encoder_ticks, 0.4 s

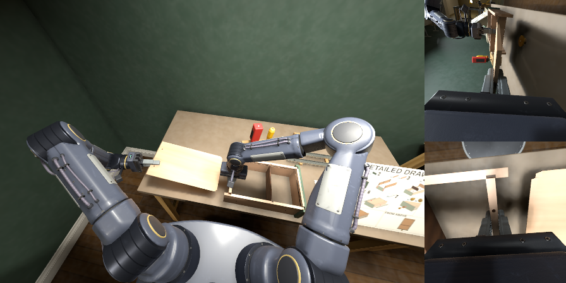R joints 4 60 39 110 -71 56 84, 388 -21 879, 0 0 -100, 2 100 0, 12. L joints 49 52 -8 87 46 93 -70, 386 338 933, 21 -96 -17, 0 17 -99, 6. Torso joints 575. Base. Camera 48 15 1583, 62 11 -78, 17 -99 0
2095,2732,2490,3302,1240,2685,3001,12,2606,2639,1962,3036,2571,3110,1256,6,575,0,0,2048

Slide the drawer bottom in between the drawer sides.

2097,2769,2466,3297,1193,2664,3027,0,2608,2642,1964,3034,2572,3115,1255,0,575,0,0,2048
